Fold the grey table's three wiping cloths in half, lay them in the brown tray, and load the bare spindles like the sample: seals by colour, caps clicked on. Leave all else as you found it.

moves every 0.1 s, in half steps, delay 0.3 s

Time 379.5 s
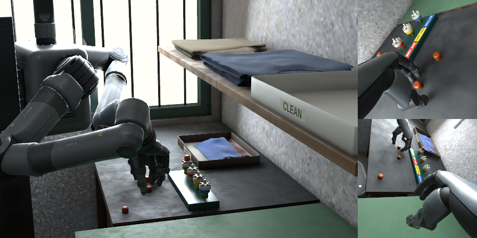C515 R481625566500600499539500592046t516516624i526578624m506578624r487540566e394604557 L471653655501600500406501534040t517482623i526425624m506426625r487460566e438575749

Lt500496500i500504500m500505500
Lt500496500i500504500m500505500
Lt500496500i500504500m500505500
Lt500496500i500504500m500505500
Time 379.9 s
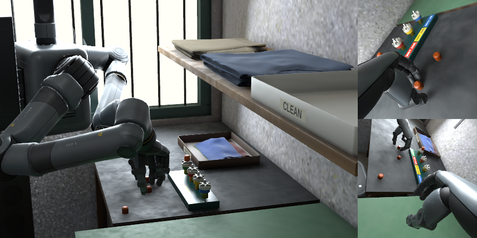C515 R481625566500600499539500592046t516516624i526578624m506578624r487540566e394604557 L471653655501600500406500534029t517477624i526431624m506432625r487460566e438575749

Lt500496500i500504500m500505500
Lt500496500i500504500m500505500
Lt500495500i500504500m500505500
Lt500495500i500504500m500505500
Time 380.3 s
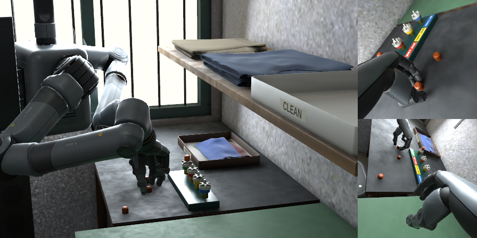C515 R481625566500600499539500592046t516516624i526578624m506578624r487540566e394604557 L471653655501600500406500534020t517473624i525435624m506438625r487460566e438575749

Lt500495500i500504500m500506500
Lt500501500i500504500m500500499
Lt500494498i500501499m500503498
Lt501486495i500504498m500506496r500500498
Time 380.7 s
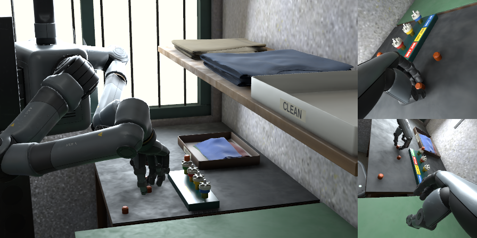C515 R481625566500600499539500592046t516516624i526578624m506578624r487540566e394604557 L471653655501600500406501534012t517469624i525439625m506443626r487460566e438575749

Lt502480493i500507497m500509496r500500497
Lt501485496i499506498m500508497
Lt501487496i499507498r500500497
Lr500500497
